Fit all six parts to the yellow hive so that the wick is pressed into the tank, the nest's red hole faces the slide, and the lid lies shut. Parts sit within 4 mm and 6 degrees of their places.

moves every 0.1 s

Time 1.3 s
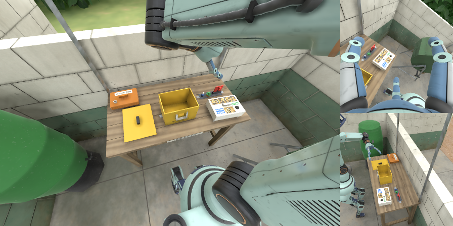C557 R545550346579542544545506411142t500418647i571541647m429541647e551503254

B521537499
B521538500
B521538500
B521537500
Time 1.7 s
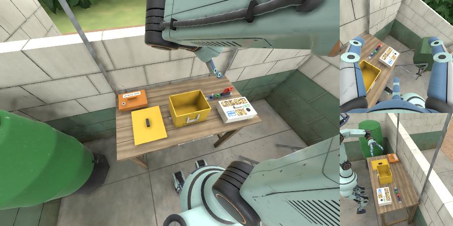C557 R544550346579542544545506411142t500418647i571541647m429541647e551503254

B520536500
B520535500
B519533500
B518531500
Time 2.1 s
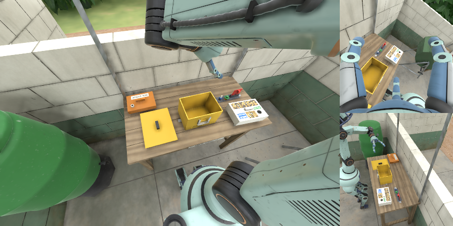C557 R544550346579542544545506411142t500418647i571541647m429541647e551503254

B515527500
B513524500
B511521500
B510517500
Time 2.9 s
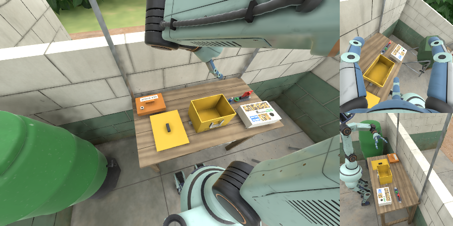C557 R545550346579542544545506411142t500418647i571541647m429541647e551503254

hold
hold
hold
hold
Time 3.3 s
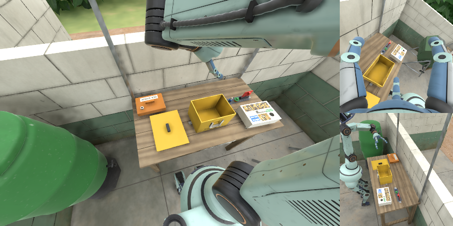C557 R544550346579542544545506411142t500418647i571541647m429541647e551503254

hold
hold
R502503503502504503500t500505500i495497500m505497500
R504506506504508507500t500512500i490494500m510494500
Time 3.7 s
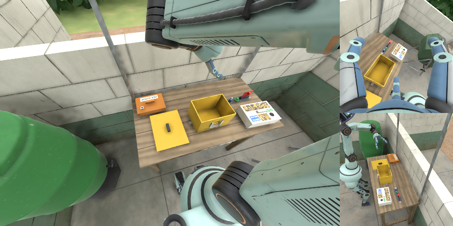C557 R545551347580544541542509410141t500421647i568539647m432539647e550503255

R507510510507513512500i490494500m510494500
R509513512510518515500t500510499i491495499m509495499
R510514513511520516500t500506500i491495500m509495500
R510514514511520515500t500505500i490495500m510495500
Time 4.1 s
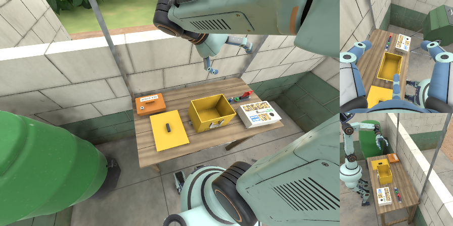C557 R549557351578557527512529405114t500434647i556532647m444532647e546504260

R510514515511521515500t500505500i490494500m510494500
R510515516512522514500t500507500i490494500m510494500
R511515517512521513500t500508500i490494500m510494500
R512515517512522513500t500508500i490494500m510494500
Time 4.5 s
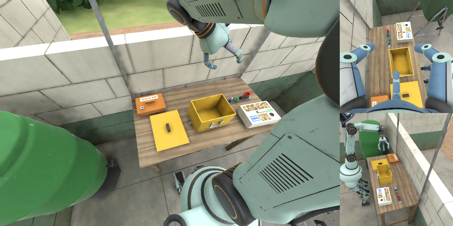C557 R554564358571569513474544414090t500442647i544525647m456525647e542505269

R513516517512522512500t500508500i490494500m510494500
R513517518512522511500t500508500i490494500m510494500
R514517519511523511500t500509500i489494500m511494500
R515518520511523511500t500510500i489494500m511494500
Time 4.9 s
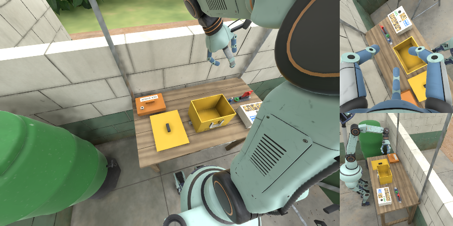C557 R559572366561579503439549437065t500452647i532518647m468518647e541508279

R516519520511523510500t500512500i489494500m511494500
R518520520511524510500t500512500i489494500m511494500
R519521520511524509500t500512500i495497500m505497500
R521521520510524508500t500512500i495497500m505497500
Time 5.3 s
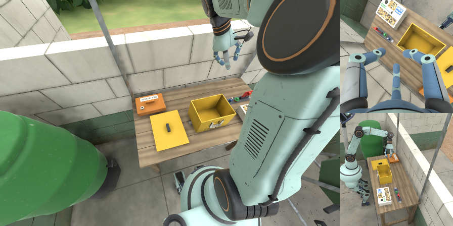C557 R567581374549587496416546472040t500467647i522513647m478513647e543513289

R522522520510525508500t500512500
R524524520510525508500t500504498i492495497m508495497
R525525519509525508500t500516493i477487487m523487487
R526525519509525508500t500506498i493496497m507496497
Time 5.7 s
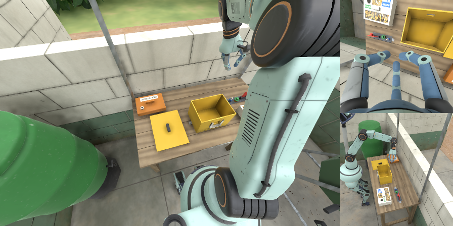C557 R577592383535593492408536513010t500480643i508505641m492505641e548519301

R529526518508526507500t500516494i485491491m515491491
R530527516508526507500t500495504i512507506m488507506
R532528516508526507500
R534529514507526507500i512508506m488508506
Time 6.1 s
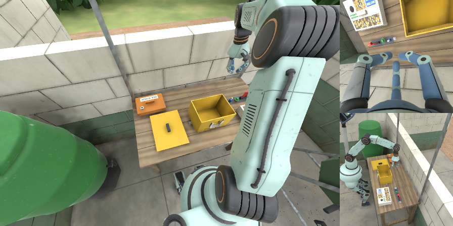C557 R590604390521597491418523552021t500479646i515508645m485508645e557527311

R535530513507526507500
R535529511507526506500
R537530509507527506500
R538530507506526506500
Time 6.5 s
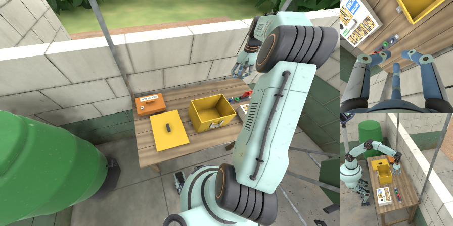C557 R606617395509599494444509582027t500478647i519511646m481511646e568537318

R537528506505525506500
R535526504505523505500
R527520502504517504500
R517512500503511502500
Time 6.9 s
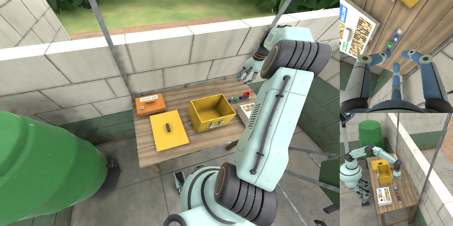C557 R618627397500600499471501596027t500478647i519511646m481511646e579546321

R508506500502506501500
hold
hold
hold
R500502500
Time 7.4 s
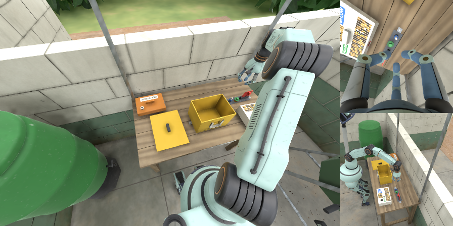C557 R620628397500600500474500596027t500478647i519511646m481511646e580546321

R500508499e500510500
R500515499499500500500e500520499
R500521498e500527499
R500522500e500526499
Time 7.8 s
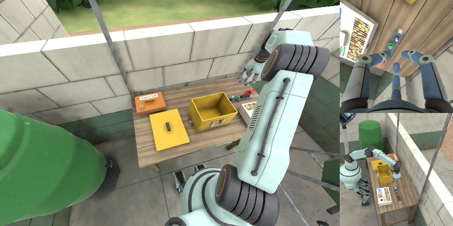C557 R620629396500600499474501596027t500478647i519511646m481511646e581548321

R499525501e500526500
R500521501e500524499
R500518500e500522499
R500520500e500522500
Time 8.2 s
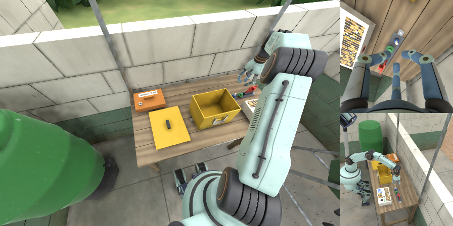C557 R620629395500600499474501596027t500478647i519511646m481511646e581549320

R500519501e500521500
R500518501e500520500
R500518501e500519500
R500518500e500518500
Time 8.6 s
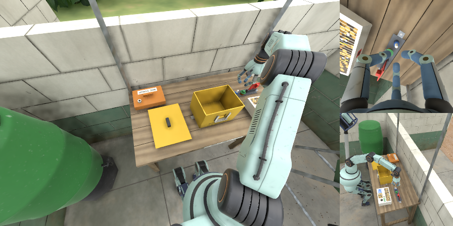C557 R620630395500600499474501596027t500478647i519511646m481511646e581551320

R500518500e499518500
R500519500e499519500
R500517500e499518500
R500512500e499516499
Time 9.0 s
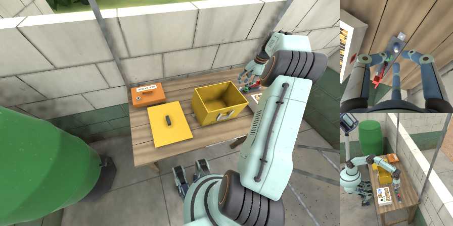C557 R620630394500600499474501596027t500478647i519511646m481511646e581550319

hold
hold
R500500501
hold
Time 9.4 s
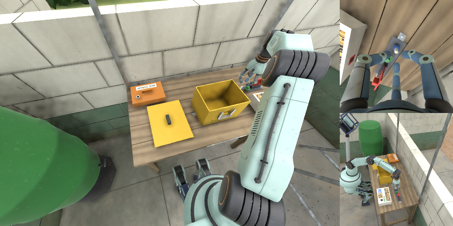C557 R621628394500600499474501596027t500478647i519511646m481511646e581550318

hold
R500507500501499500500
R501514500
R502518500
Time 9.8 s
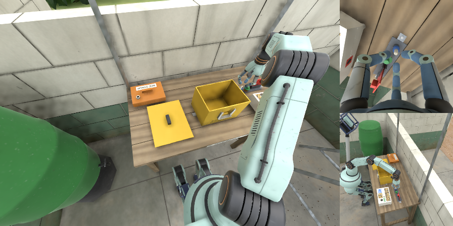C557 R621631394500600500473500596027t500478647i519511646m481511646e581550318

R501520500
R500518500
R500513500t500505500i496498500m504498500
R500507500
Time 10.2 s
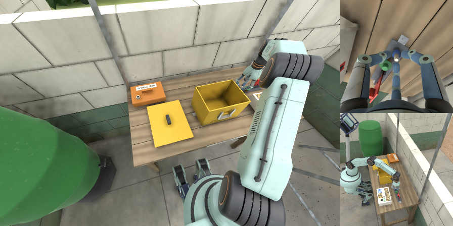C557 R621638394500600500473500596026t500478647i518511647m482510647e582553319

Rt500505500i496498500m504498500
Rt500505500i496497500m504498500
Rt500505500i496497500m504498500
Rt500505500i496497500m504497500
